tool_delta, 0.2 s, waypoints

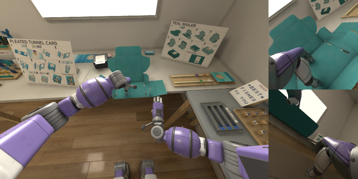R 144 578 302, 10 70 70, 13 -71 69, 65, tips 15 6 124, 21 87 125, 3 86 126, -12 87 122. L -47 510 376, -1 100 -5, -16 -5 -99, 67, tips 15 -7 124, 21 -88 125, 4 -89 125, -12 -87 122. Base. Camera 1329, 0 80 60, 100 0 0

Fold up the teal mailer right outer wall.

R497521486504512495501t500500500i500500500m501502499r500500500 L499503513495500500504t500500500i500501499m501492503r500500500 B500500500
